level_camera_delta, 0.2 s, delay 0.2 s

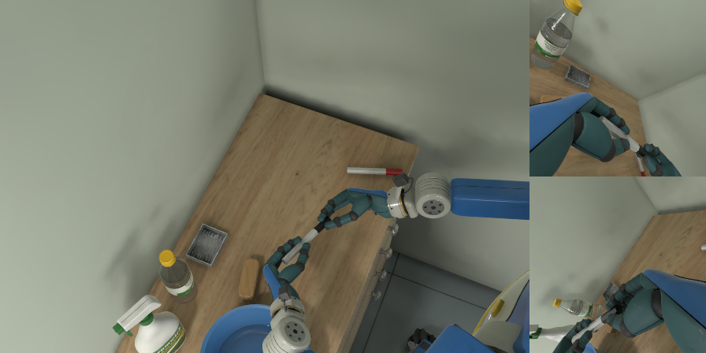R 45 1277 592, -82 10 -56, -45 50 74, 3, tips 14 40 123, 26 56 126, 5 59 125. L -12 1277 539, 58 9 81, 73 -49 -48, 4, tips 14 -37 124, 25 -55 126, 6 -57 125. Base. Camera 2247, -6 87 48, 100 7 0

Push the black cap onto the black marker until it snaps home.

R490498488499499501497t503519492i495487495m500489495 L509500507500501499496t503480492i497512495m499510496
